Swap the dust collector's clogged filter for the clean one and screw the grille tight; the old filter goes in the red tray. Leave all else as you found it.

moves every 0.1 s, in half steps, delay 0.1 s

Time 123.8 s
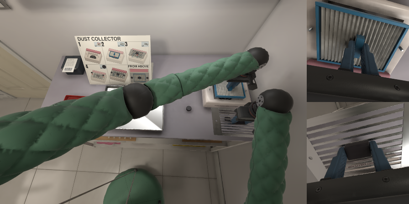C565 R592659297500600500400500508043e566641178 L597666347500600500400500508013e480598297

L494498498
L494502498
L496506499
L497508497
L497510497
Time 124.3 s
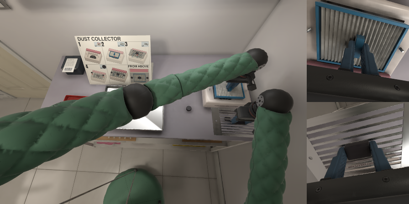C565 R592659297500600500400500508043e566641178 L597668347500600500400500508013e480598296

L497512497
L496518499
L494524498
L495526496
L495524496
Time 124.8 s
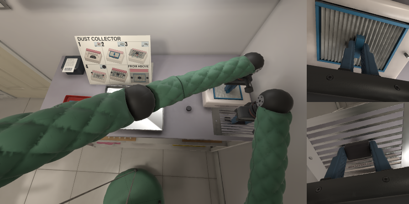C565 R592659297500600500400500508043e566641178 L597674347500600500400500508013e482597294

L494512498
hold
L494494498
hold
L494494498500500500525
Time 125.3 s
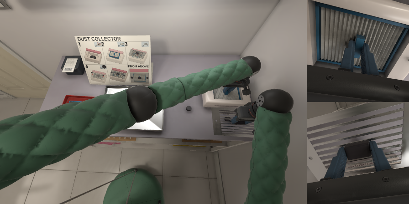C565 R592659297500600500400500508043e566641178 L596677347500600500400500508013e483597294

hold
hold
hold
L494492498
L496474499
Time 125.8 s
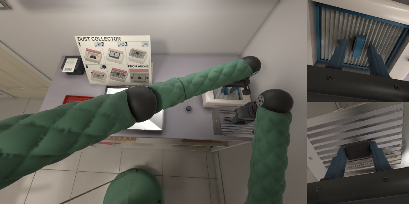C565 R592659297500600500400500508043e566641178 L596677347500600500400500508038e483597294

L496456499e514472511
L497448497
L494452498
L479462491
L456476484
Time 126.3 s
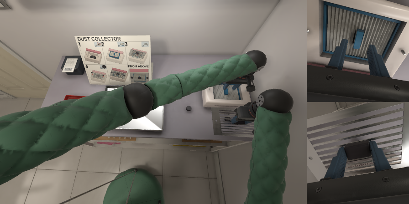C565 R592659297500600500400500508043e566641178 L596667347500600501400500508038e477599298

L430486475
L406492466498500499510
L395496460
R497496503 L394498459e408558501
R500498518 L390500458e405554502
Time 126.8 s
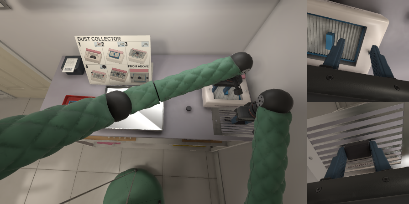C565 R592659297500600500400500508043e566641178 L574664339501600501400501508048e450620300

R501498540 L394504459e410548496
R503500568 L400516461
R505502588 L407530465
R505502600 L428550474
R506502606 L453562482
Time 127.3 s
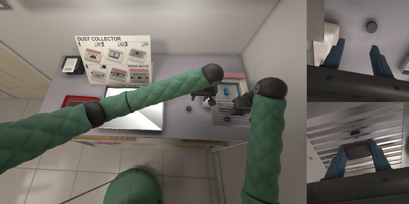C565 R594660313500600500400500508043e566637197 L548670329501600500400501508048e425633296

R507502604 L476556491
R506502606 L489544494
R504502592 L497520497
R501502577 L497504497
R500504550
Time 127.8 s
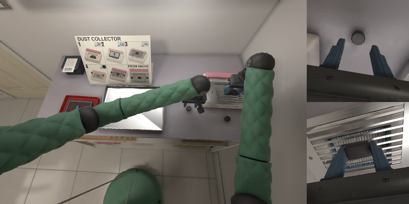C565 R596663341500600499400500508043e565627221 L544682327500600500400500508048e422635293

R500506526
R498514509
R497518503
R497512500
hold
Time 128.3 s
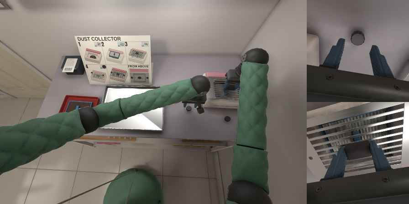C565 R596667346500600500400500508043e564626224 L544681327500600500400500508048e421635293

hold
hold
R497498497
R497502497
R497506497
R498506499
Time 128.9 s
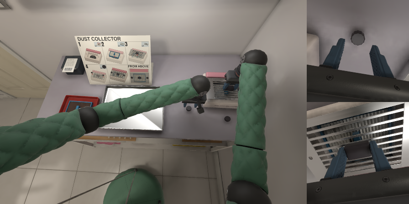C565 R596668346500600500400500508043e563626224 L544681327500600500400500508048e421635293

R498508499
R497508500
R496510499
R496510499
hold
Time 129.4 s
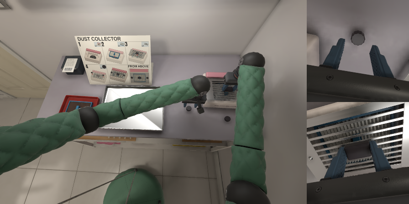C565 R596672346500600500400500508043e563627223 L544681327500600500400500508048e421635293

hold
R498496499
hold
R498496499500498500525
hold
R497496497500500500500
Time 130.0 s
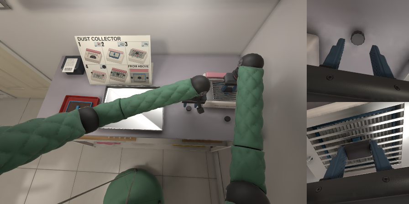C565 R596673346500600500400500507067e563627223 L544681327500600500400500508048e421635293

hold
R497494500
R497478500
R497462497
R498464493500498500500
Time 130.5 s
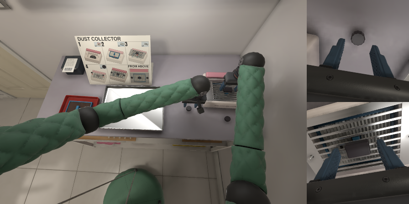C565 R596669346500600500400500508068e564626223 L544681327500600500400500508048e422635293

R497474485500494500500
R496484461500490500500
R497488435500486500480
R497494409500482500500
R498498397500478500500
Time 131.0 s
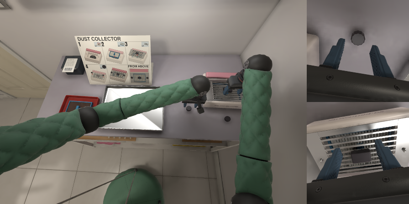C565 R596665333500600501400500497048e567631210 L544681327500600500400500508048e422635293

R497512394500476500500
R498526402497474500500
R498548428497476500500
R499562455499478502500
R497558479500484500500
